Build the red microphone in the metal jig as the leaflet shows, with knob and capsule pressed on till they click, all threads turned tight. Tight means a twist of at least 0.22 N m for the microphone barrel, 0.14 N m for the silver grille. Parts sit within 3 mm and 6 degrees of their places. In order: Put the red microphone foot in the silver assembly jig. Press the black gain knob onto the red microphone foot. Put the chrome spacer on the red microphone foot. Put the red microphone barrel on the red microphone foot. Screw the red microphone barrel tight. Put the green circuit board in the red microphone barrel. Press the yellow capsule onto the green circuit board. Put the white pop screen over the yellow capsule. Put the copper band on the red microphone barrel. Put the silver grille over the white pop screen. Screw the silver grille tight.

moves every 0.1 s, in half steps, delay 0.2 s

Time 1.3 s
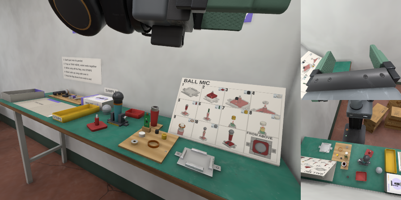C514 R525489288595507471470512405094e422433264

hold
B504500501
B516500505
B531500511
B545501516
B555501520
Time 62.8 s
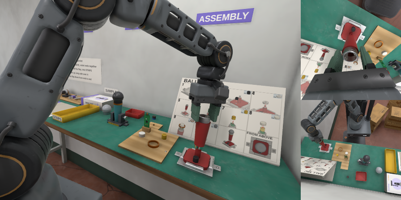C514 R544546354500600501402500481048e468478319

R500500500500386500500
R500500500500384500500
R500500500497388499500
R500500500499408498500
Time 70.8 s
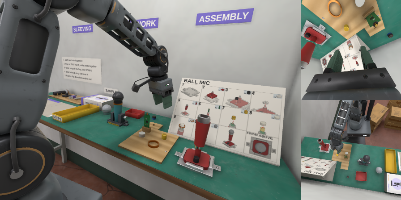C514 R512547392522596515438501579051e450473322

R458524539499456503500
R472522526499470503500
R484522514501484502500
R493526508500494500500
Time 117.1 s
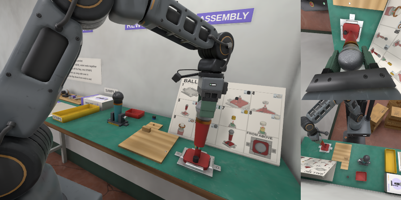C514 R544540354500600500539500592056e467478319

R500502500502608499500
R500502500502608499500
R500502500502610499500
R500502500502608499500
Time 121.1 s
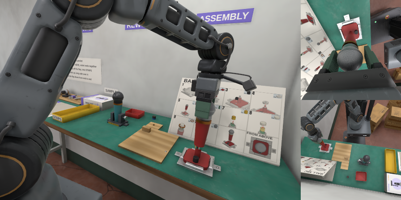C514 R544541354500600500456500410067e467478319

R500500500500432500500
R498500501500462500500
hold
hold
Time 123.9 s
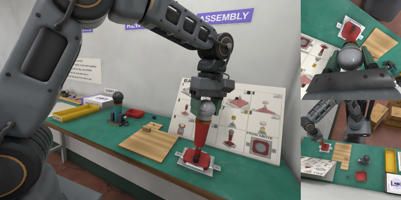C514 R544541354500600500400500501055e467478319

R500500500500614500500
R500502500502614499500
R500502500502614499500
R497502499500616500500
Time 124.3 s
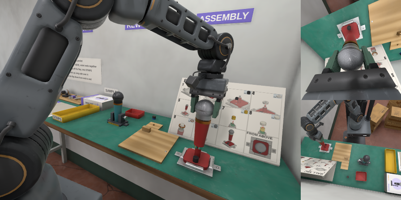C514 R544541354500600500425500566055e467478319

R498502501501616502500
R500502500503616501500
R500500500502614499500
R500500500502614499500
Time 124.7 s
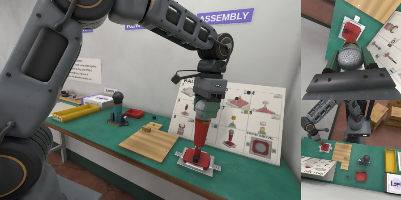C514 R544541354500600500509500600055e467478319

R500500500502614499500
R500500500502614499500
R500500500502616499500
R500500500502614499500
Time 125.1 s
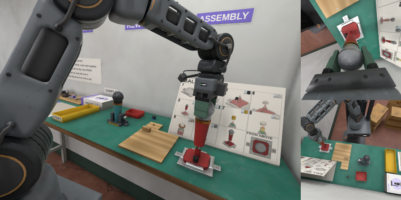C514 R544541354500600500579500562054e467478319

R500500500502614499500
R500500500500614500500
R500500500500614500500
R500500500500612500513
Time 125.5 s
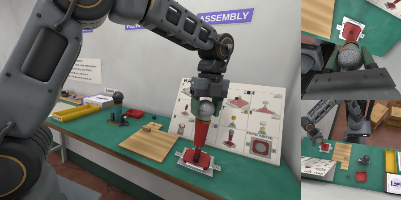C514 R544541354500600500600500495054e467478319

R500500500500592500500
R500500500500568500500
R500498500500538500500
R500498500499510498500
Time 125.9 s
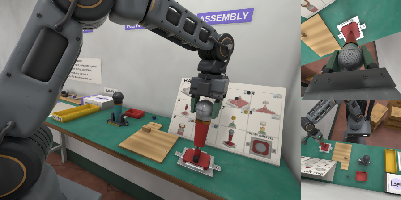C514 R544541354499600500569501427060e468478319

R500500500499478498500
R500500500500452500500
R500500500500422500500
R500500500500400500500
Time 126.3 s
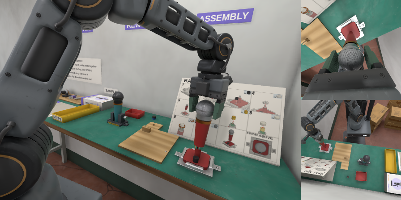C514 R544541354500600500576500435067e467478319

R500500500497388499500
R500500500497384499500
R500500500500384500500
R500500500500386500500
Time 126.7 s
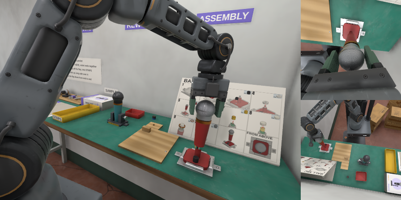C514 R544541354500600500600500505067e467478319

R500500500500386500500
R500500500498386501500
R500500500498386501500
R500500500499386498500
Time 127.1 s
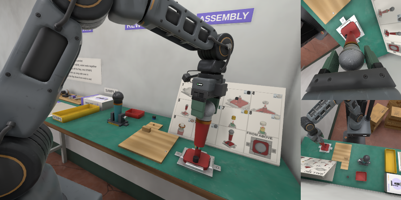C514 R544541354500600500564500576067e467478319

R498500501500386500500
R500500500500386500500
R500500500498386501500
R500500500499384498500
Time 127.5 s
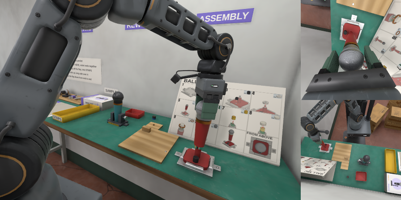C514 R544541354500600500489500599067e467478319

R500500500499386498500
R500500500500386500500
R500500500498384501500
R500500500497386499500
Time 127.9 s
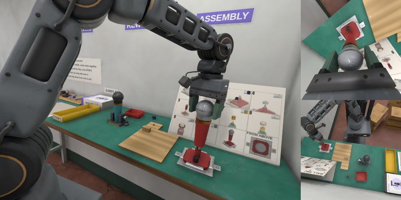C514 R544541354500600500419500559067e467478319

R500500500499386498500
R500500500500386500500
R500500500500386500500
R500500500498386501500
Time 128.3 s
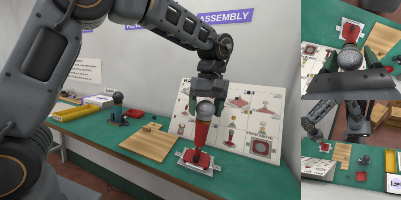C514 R544541354500600500402500481067e467478319

R500500500497386499500
R500500500499386498500
R500500500500386500500
R500498500500390500500
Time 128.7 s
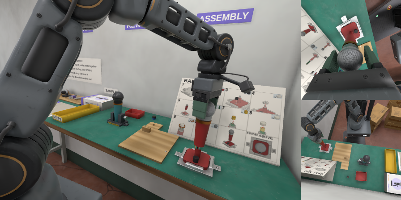C514 R544541354500600500446500416067e467478319

R500500500500408500500
R500500500500432500500
R500500500500464500500
R500500500500488500500
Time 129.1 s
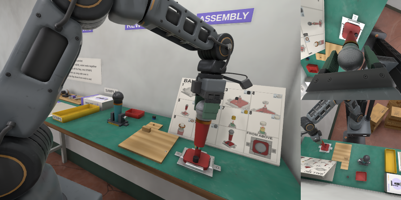C514 R544541354500600500510500400067e467478319

hold
R500500500500500500460
R500500500500500500460
R500500500500500500460
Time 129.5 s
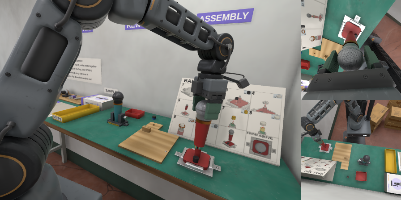C514 R544541354500600500515500401067e467478319

R500500500500500500460
R500500500500500500460
R500500500500500500490
R500500500500500500490
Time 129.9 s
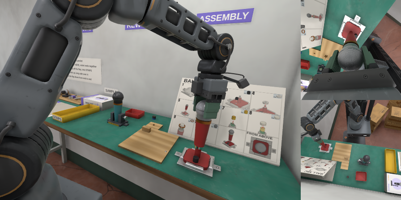C514 R544541354500600500516500401054e467478319

R500500500500500500490
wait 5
R500500500500524500500
R500500500500550500500
R500500500500580500500
R500500500500600500500
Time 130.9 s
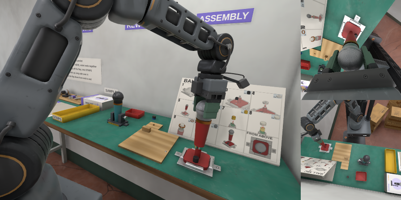C514 R544541354500600500505500400054e467478319

R500500500500610500500
R499500498500614500500
R499500498501614502500
R499500498501616502500
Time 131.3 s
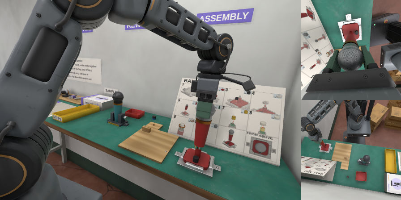C514 R544541354500600500439500421054e467478319

R500500500501614502500
R500500500500616500500
R500500500500616500500
R500500500501614502500
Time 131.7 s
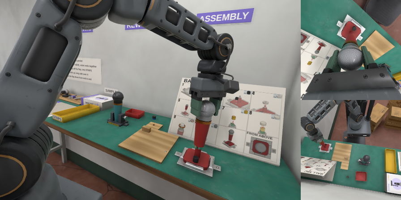C514 R544541354500600500400500491054e467478319

R499500498501614502500
R499500498501614502500
R497500499500614500500
R498502501501616502500
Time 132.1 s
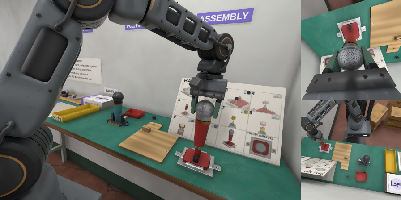C514 R544541354500600500426500567054e467478319

R498502501501614502500
R500502500501614502500
R498502501503614501500
R498500501503614501500
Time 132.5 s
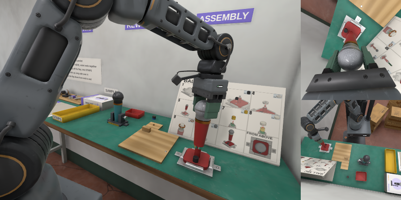C514 R544541354500600500498500600054e467478319

R498500501503616501500
R500500500503614501500
R500500500503616501500
R500500500502616499500
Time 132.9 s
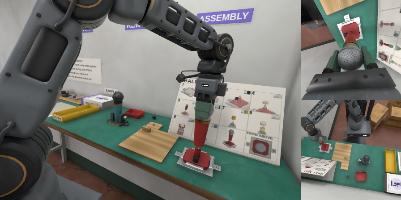C514 R544541354500600500572500570054e467478319

R499500503502614499500
R501500502502614499500
R501500502500614500500
R500500500500610500513
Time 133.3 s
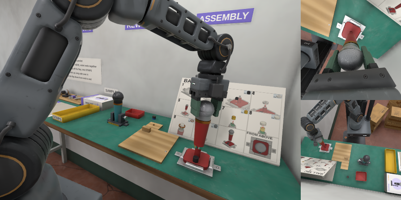C514 R544541354500600500600500495054e467478319

R500500500502592499500
R500500500502568499500
R500500500500536500500
R500500500500510500500
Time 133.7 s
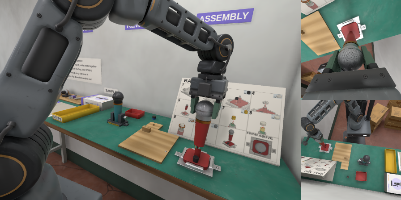C514 R544541354500600500572500430055e467478319

R500500500500480500500
R500500500499452498500
R500500500497420499500
R500498500498398501500
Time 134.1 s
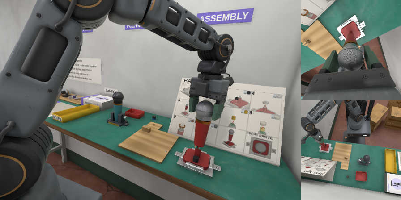C514 R544541354500600500571500430067e467478319

R500498500500388500500
R500500500500384500500
R500500500500386500500
R500500500498386501500
